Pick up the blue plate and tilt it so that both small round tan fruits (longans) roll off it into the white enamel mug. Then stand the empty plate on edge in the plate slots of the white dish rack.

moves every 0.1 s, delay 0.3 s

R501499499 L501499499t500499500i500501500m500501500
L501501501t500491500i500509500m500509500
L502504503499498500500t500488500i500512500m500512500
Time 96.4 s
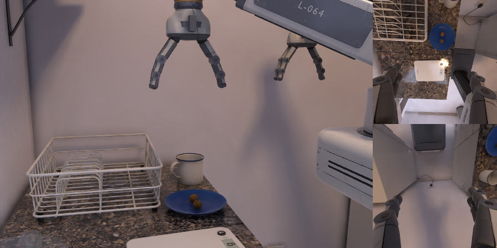C510 R588509522501600500403500478126t500425646i512574647m488574647e603455503 L501509436501600500598500522126t500575645i512426647m488426647e521458426

L503509508497497501500t500489500i500511500m500511500
L504516512495495502500t500491500i500511500m500511500
L506523517493493503500t500493500i500511500m500511500
L507529521491492504500t500494500i500511500m500511500
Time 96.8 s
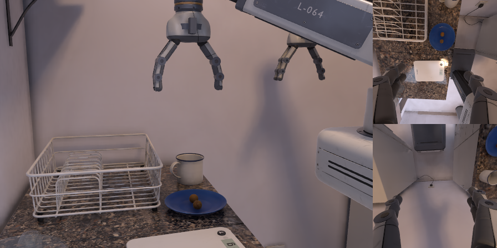C510 R588509522501600500403501478126t500425646i512574647m488574647e603455503 L501511437501600499597500524113t500566646i512436647m488436647e522458426

L509533523491492505500t500494500i500511500m500511500
L511535524491491506500t500494500i500511500m500511500
L513534524491492508500t500493500i500511500m500511500
L515534523491493509500t500492500i500505500m500505500
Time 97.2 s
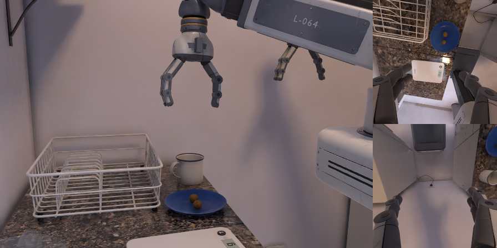C510 R588509522501600500403501478126t500425646i512574647m488574647e603455503 L503522445497599487594508533092t500557646i512448647m488448647e524466436

L517535522492494510500t500491500i500505500m500505500
L517535521493495512500t500491500
L519534521495496513500t500501500
L520534520496497514500t500493499i500510499m500510499
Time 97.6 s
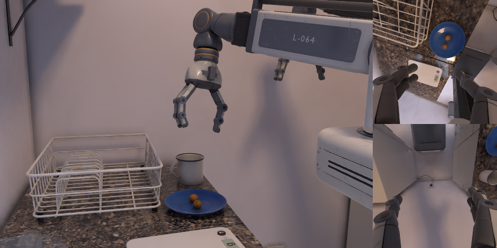C510 R588509522501600500403501478126t500425646i512574647m488574647e603455503 L508537455488595472588523541073t500549646i512458647m488458647e532479451

L521534519496498515500t500496500i500501500m500501500
L522534518497499515500t500491499i500505499m500505499
L522535516499500515500t500499500i500496500m500496500
L521535514500501515500
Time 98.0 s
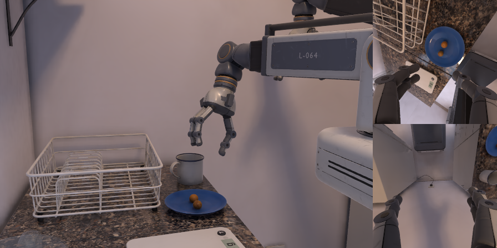C510 R588509522501600500403501478126t500425646i512574647m488574647e603455503 L516552463471588463579544542061t500543646i512464647m488464647e545494463

L518531511501502513500
L515526508502502510500
L510520504502502507500
L506513502501501504500
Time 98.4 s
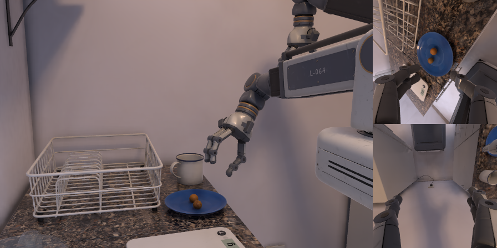C510 R588509522501600500403501478126t500425646i512574647m488574647e603455503 L524567470452579461568561541060t500539646i512463646m488463646e560511470

L503507501
hold
L501499499500500500500
hold
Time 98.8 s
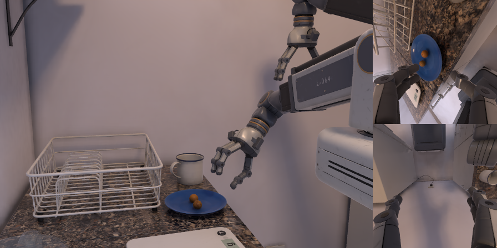C510 R588509522501600500403500478126t500425646i512574647m488574647e603455503 L527575472444574463563567540061t500540646i512462646m488462646e568520471

hold
hold
hold
L500498499
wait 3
L499504498
L497511498
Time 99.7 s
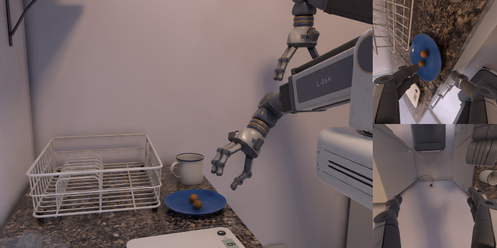C510 R588509522501600500403500478126t500425646i512574647m488574647e603455503 L527575472444574463563567540061t500540646i512462646m488462646e568521471

L495518497
L494523496501501501500
L493524496
L494522496
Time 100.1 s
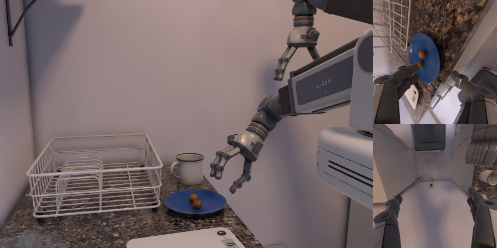C510 R588509522501600500403500478126t500425646i512574647m488574647e603455503 L526578472444574463563567540061t500540646i512462646m488462646e568523471

L497518498
L500512499
L504506501
L507503503
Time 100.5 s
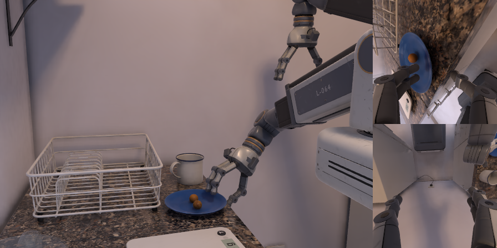C510 R588509522501600500403500478126t500425646i512574647m488574647e603455503 L524588470443574464562567540061t500540646i512462646m488462646e566531470

L510501505
L512499507
L512498507
L512499507
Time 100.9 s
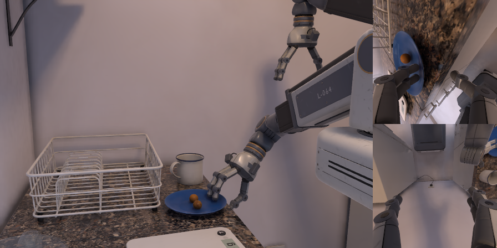C510 R588509522501600500403500478126t500425646i512574647m488574647e603455503 L525591471443574464562567540061t500540646i512462646m488462646e566534471

L512499507
L512499507
L512499506
L511498505m500502500
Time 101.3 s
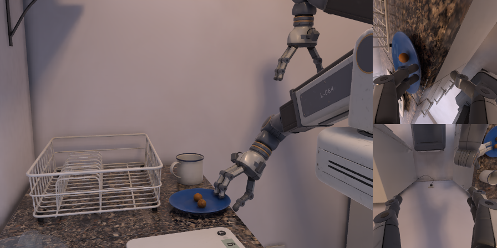C510 R588509522501600500403500478126t500425646i512574647m488574647e603455503 L530591474443574464562567540062t500540646i512460647m488460647e570535474

L507496504i500502500
L504494502
L501494500m500502500
L500495499i500501500m500501500
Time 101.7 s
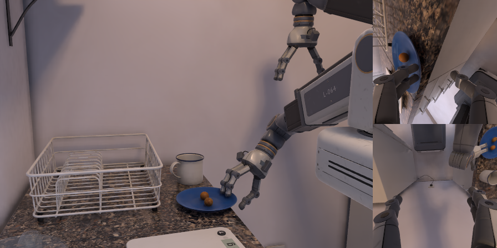C510 R588509522501600500403500478126t500425646i512574647m488574647e603455503 L535591477443574464562567540062t500540646i512460647m488460647e574535476

Li500499500
L500498499m500499500
hold
hold
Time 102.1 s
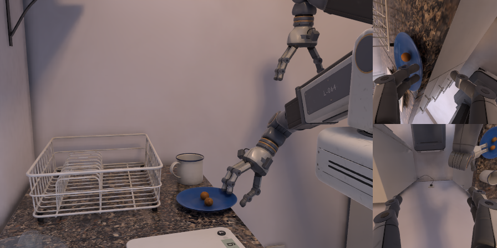C510 R588509522501600500403500478126t500425646i512574647m488574647e603455503 L535589477443574464562567540061t500540646i512462647m488462647e574533477

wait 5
L498499498
L496500496
L495503495500499499500
L496504496
L500504500
L506502503
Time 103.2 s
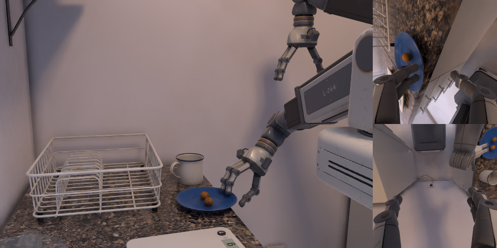C510 R588509522501600499403500478126t500425646i512574647m488574647e603455503 L534590477443574464562567540061t500540646i512461647m488461647e573533476

L510500505
L511498506i500501500m500501500
L508496505
L504495502m500502500
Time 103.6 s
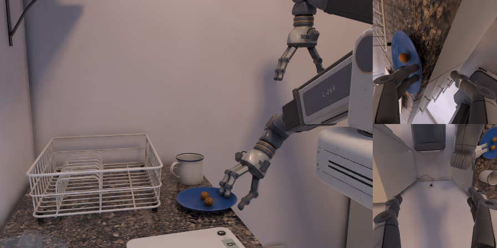C510 R588509522501600500403500478126t500425646i512574647m488574647e603455503 L534592476444575464563567541062t500540646i512461647m488460647e573535476

L501494500
L500494499m500501500
hold
hold
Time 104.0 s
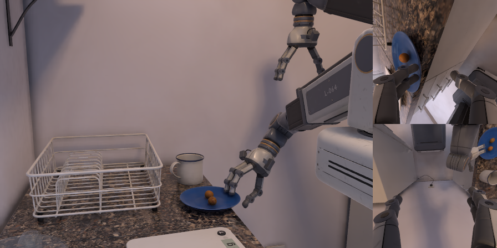C510 R588509522501600499403500478126t500425646i512574647m488574647e603455503 L537591479444575464563567541062t500540646i512461647m488461647e575534478

hold
hold
L499498498499500502500t500495500i500505500m500505500
L498498498497500505500
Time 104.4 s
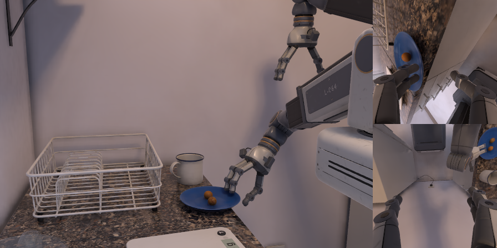C510 R588509522501600500403500478126t500425646i512574647m488574647e603455503 L537589478444575464563567541061t500540646i512461647m488461647e575533478

L497498497495500508500t500495500i500505500m500505500
L496498496493500511500t500495500i500505500m500505500
L494498495492500513500t500495500i500505500m500505500
L494498495491500513500t500495500i500505500m500505500
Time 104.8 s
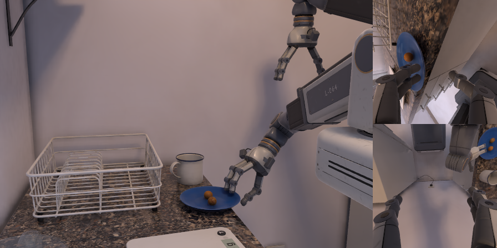C510 R588509522501600500403500478126t500425646i512574647m488574647e603455503 L536589478441571462559570539054t500536646i512465647m488465647e576534478

L494497495492500513500t500495500i500505500m500505500
L494497495492500513500t500494500i500505500m500505500
L494498495492500513500t500494500i500505500m500505500
L494499495492500513500t500494500i500505500m500505500
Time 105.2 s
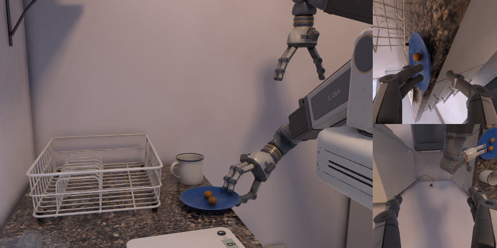C510 R588509522501600500403500478126t500425646i512574647m488574647e603455503 L533588476430554454546584529044t500531646i512470647m488470647e579541482

L495498496494500510500t500494500i500505500m500505500
L497498497496500506500t500494500i500505500m500505500
L499498498498500503500t500494500i500505500m500505500
L500499499t500494500i500505500m500505500
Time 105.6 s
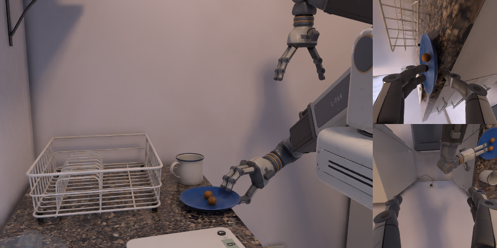C510 R588509522501600499403500478126t500425646i512574647m488574647e603455503 L530587474421535449529594519031t500524646i512476647m488476647e581551484

Lt500494500i500505500m500505500
Lt500494500i500505500m500505500
Lt500499500i500505500m500505500
Li500505500m500505500
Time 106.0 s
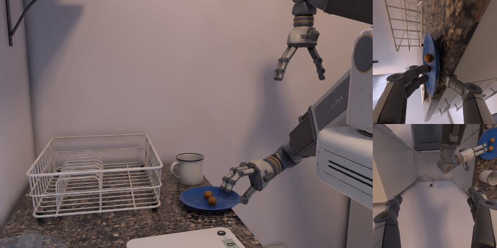C510 R588509522501600499403500478126t500425646i512574647m488574647e603455503 L530587474420530449526595516018t500517646i512481647m488481647e581554484

Li500505500m500505500
Li500505500m500505500
Li500505500m500506500
Li500505500m500506500
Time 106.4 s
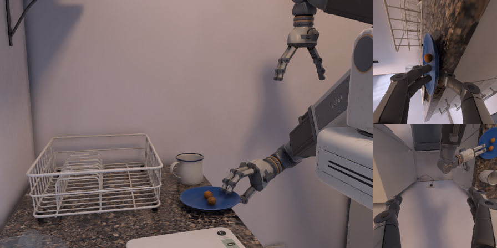C510 R588509522501600499403500478126t500425646i512574647m488574647e603455503 L530587474420530449526595516012t500515646i512487647m488487647e581554484

Li500505500m500506500
Lt500495498i500502499m500502499
Lt500488495i500506496m500506496
Lt500480490i500512493m500511493
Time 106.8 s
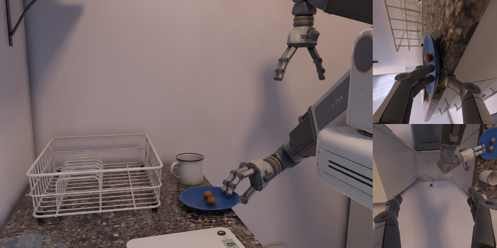C510 R588509522501600499403500478126t500425646i512574647m488574647e603455503 L530587474420531449526595516006t500516646i512492647m488493647e581554484

L500499500499500502500t500477488i500515492m500516491
L501499500498500504500t500479489
L501499499496500507500
L501498499494500509500i500515492
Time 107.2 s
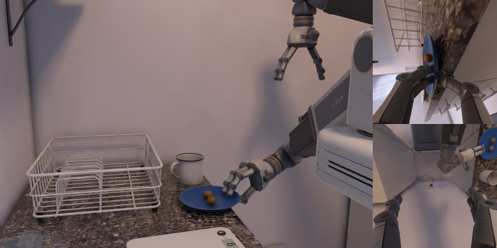C510 R588509522501600499403500478126t500425646i512574647m488574647e603455503 L530587474420530449526595516000t500511644i512495645m488495645e581554484

L501498500493500510500m500516491
L501499500493500511500
L500498499494500511500
L500496499495500509500
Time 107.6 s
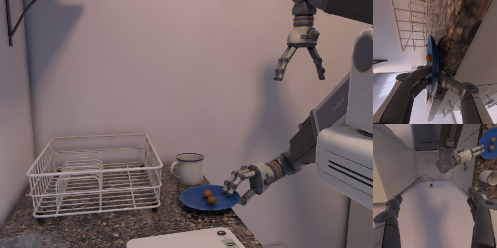C510 R588509522501600499403500478126t500425646i512574647m488574647e603455503 L530587474417518447516598510000t500510644i512495645m488495646e582559485

L501494499496500507500
L501493499497500504500
L500493499t500481491i500517491m500518491
L500494499499500502500
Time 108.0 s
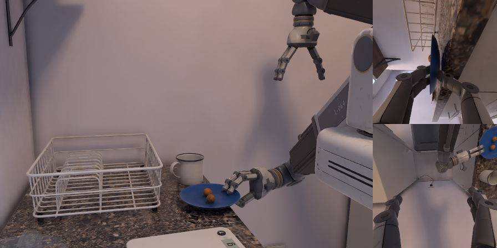C510 R588509522501600499403500478126t500425646i512574647m488574647e603455503 L530586474416503446502600501000t500510644i512494646m488495646e583568487

Lt500484492i500519490m500519490
hold
hold
L501499500
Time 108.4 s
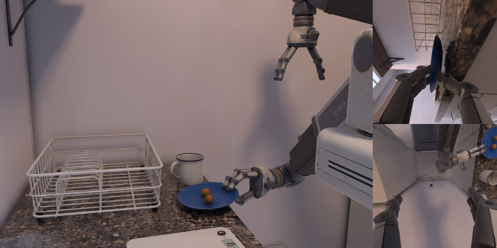C510 R588509522501600499403500478126t500425646i512574647m488574647e603455503 L530584474416499446499600499000t500508643i512493646m488494647e583568487

L503501501
L504504502500499500500t500486493i500520488m500520488
L505505502
L505505502501500499500
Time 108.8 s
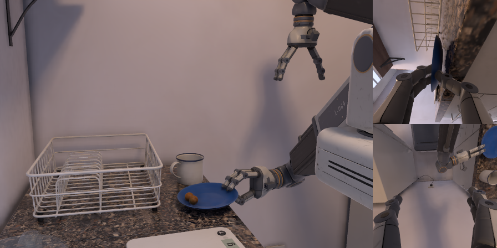C510 R588509522501600499403500478126t500425646i512574647m488574647e603455503 L530584474416499446499600499000t500507642i512494646m488494647e583569487

L505504501503500497500
L503501500505500493500
L501498500507500490500
L501497499506500490500
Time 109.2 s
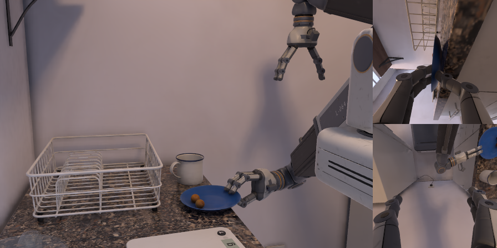C510 R588509522501600499403500478126t500425646i512574647m488574647e603455503 L532587475416501446501600500000t500507642i512494646m488494646e584570488

L501498499504500492500
L500498500503500496500
hold
Lt500486494
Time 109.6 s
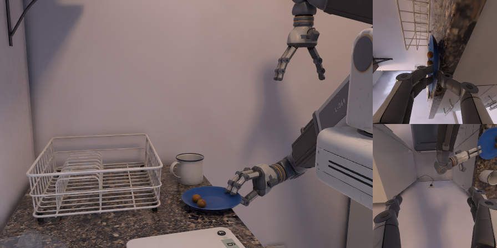C510 R588509522501600499403500478126t500425646i512574647m488574647e603455503 L532587475417516446514599509000t500508643i512495645m488495646e584563488

hold
Lt500489495i500514492m500515492
Lt500496499i500505498m500505498
Lt500501500i500499500m500499500
Lt500502500i500498500m500498500
Lt500503499i500497499m500497499
Lt500504500i500496500m500496500
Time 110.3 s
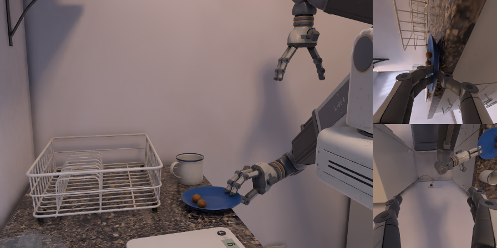C510 R588509522501600499403500478126t500425646i512574647m488574647e603455503 L532587475418519447516598511000t500509643i512494646m488494646e584560487

Lt500511501i500489500m500488500
Lt500510502i500490501m500490501
Lt500506502
hold
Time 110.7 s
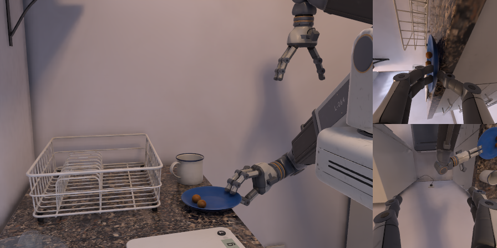C510 R588509522501600499403500478126t500425646i512574647m488574647e603455503 L532587475418519447516598511005t500512643i512490646m488490646e584561487

L500499499m500498500
L499499498501500498500i500499500
L497499497502500496500
L495499496503501495500
L494500495504501494500
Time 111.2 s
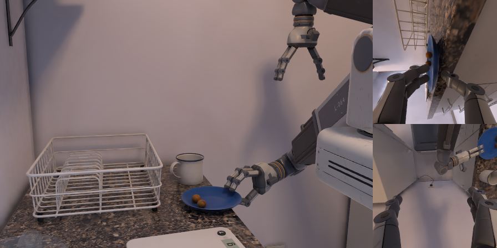C510 R588509522501600499403500478126t500425646i512574647m488574647e603455503 L532587475418519447516598511022t500520645i512482646m488481647e584561487

L495500495503500495500
L496499496502500496500
hold
L499499499501500499500
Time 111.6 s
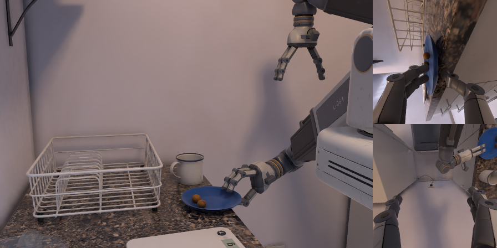C510 R588509522501600499403500478126t500425646i512574647m488574647e603455503 L530588474419527448522596514022t500520645i512481646m488480647e582557485

L500499499
hold
Lt500496500i500503500m500504500
Li500504500m500505500
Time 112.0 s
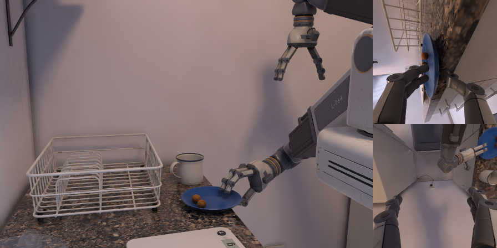C510 R588509522501600499403500478126t500425646i512574647m488574647e603455503 L529588473420531449526595516022t500520645i512481646m488480647e581555484

Lt500496500i500504500m500505500
Lt500495500i500504500m500505500
Lt500495500i500504500m500505500
Lt500495500i500504500m500505500
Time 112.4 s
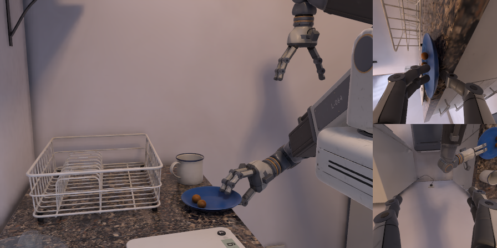C510 R588509522501600499403500478126t500425646i512574647m488574647e603455503 L529588473420531449526595517017t500518645i512484646m488484647e581555484

Lt500494500i500504500m500505500
Lt500493499i500504500m500505500
Lt500493499i500504500m500505500
Lt500492499i500505500m500505500
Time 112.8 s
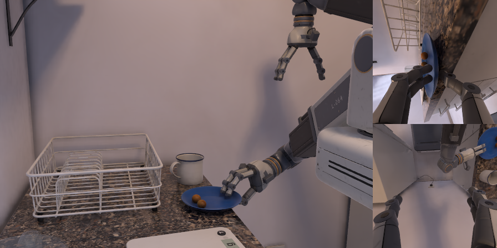C510 R588509522501600499403500478126t500425646i512574647m488574647e603455503 L529588473420531449526595517010t500515646i512488646m488489647e581554484

L498498499t500497499i500505500
Lt500496498i500500499m500501499
Lt500487494i500505497m500507496
L498498499499500503500t500478489i500511494m500513493
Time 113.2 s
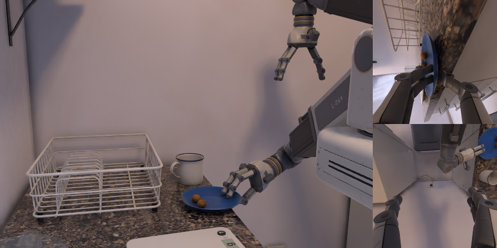C510 R588509522501600499403500478126t500425646i512574647m488574647e603455503 L530588473420531449527595517003t500513647i512492647m488494647e581554484

L498498499497500505500t500473485i500515492m500517491
L498499498496500508500t500475486m500517491
L498498498494500510500
L498498498493500512500t500476487i500514493
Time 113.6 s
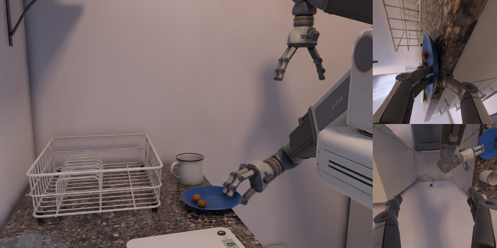C510 R588509522501600499403500478126t500425646i512574647m488574647e603455503 L530588473420529448525596516000t500511646i512495645m488495646e581555484

L497498498493500512500
L497497498493499512500t500477488
L496495498494499511500
L497494498496500508500t500480490m500516492
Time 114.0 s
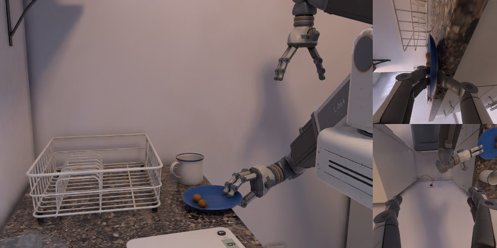C510 R589509522501600499403500478126t500425646i512574647m488574647e603455503 L530588473416514447512599507000t500510645i512495645m488495646e583562486

L500492499497500505500t500485493i500513493m500513493
L501493499498500503500t500484493i500514493m500515493
L501495499499500502500t500485493i500513493m500514493
L501496499
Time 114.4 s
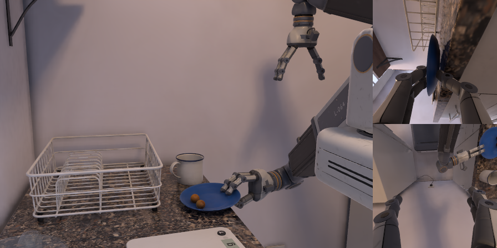C510 R588509522501600500403500478126t500425646i512574647m488574647e603455503 L529586473416500446500600500000t500510645i512493646m488494647e582570487

Lt500483492i500515492m500517491
Lt500481491i500517491m500518490
Lt500479489i500519490m500520489
L500498499
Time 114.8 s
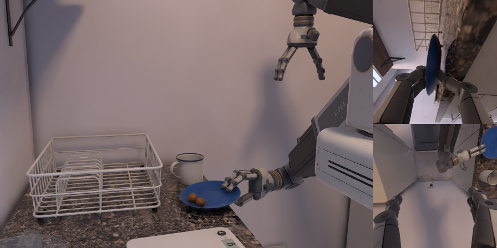C510 R588509522501600499403500478126t500425646i512574647m488574647e603455503 L529585473416498446498600499000t500510645i512493646m488494647e582570487

L500496499499501501500i500519489
L500494500
L501490501499502502500
L501485502499504502500
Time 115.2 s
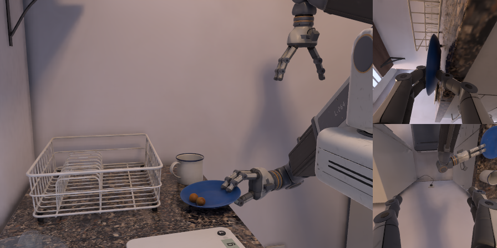C510 R588509522501600499403500478126t500425646i512574647m488574647e603455503 L529585473416498446498600499000t500509645i512493646m488494647e582570487

L501480503498506503500
L501478505497507503500
L501477508496508502500
L501477510495509502500
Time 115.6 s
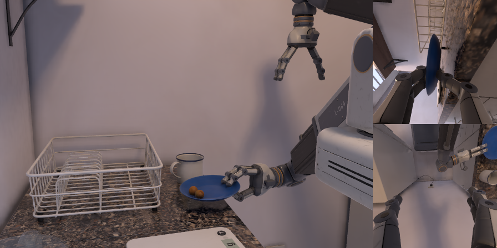C510 R588509522501600499403500478126t500425646i512574647m488574647e603455503 L529580474414495450496600497000t500509645i512493646m488494647e583567485

L500479512495510502500
L499483514495510501500t500480491i500520489m500521489
L498487515494509500500
L498491515495509500500
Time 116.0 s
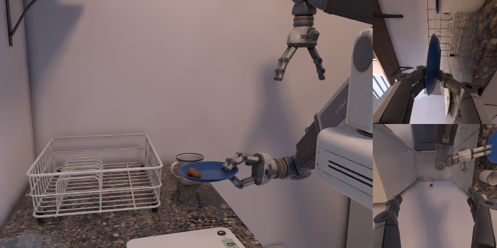C510 R588509522501600499403500478126t500425646i512574647m488574647e603455503 L529571478408491461493599492000t500509645i512493646m488494647e586562482

L499494514496508500500
L499495512497506500500
L499497508498504500500
L499498504498503501500
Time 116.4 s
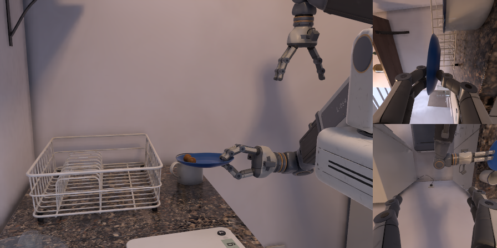C510 R588509522501600499403500478126t500425646i512574647m488574647e603455503 L528567485404489474492599486000t500510645i512493646m488494647e587558481

L500498501
hold
hold
L501498500501500500500
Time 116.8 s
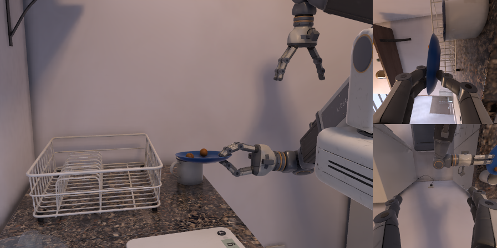C510 R588509522501600499403500478126t500425646i512574647m488574647e603455503 L527566488403488480492598483000t500510645i512494646m488494647e588558480

L502498500501500499500
L503498501501499498500
L503497501500499497500
L504496502500500496500t500481491i500521488m500521488
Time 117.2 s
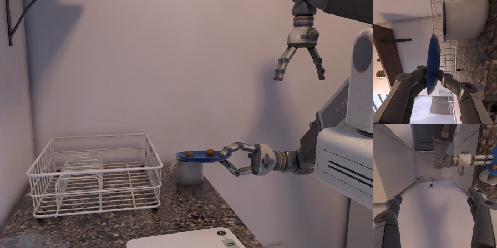C510 R588509522501600499403500478126t500425646i512574647m488574647e603455503 L527566489403489480492598484000t500510645i512494646m488494647e588558481

L505496502501500496500
L505495502501499497500
L505495502500499497500
L504495501499500496500
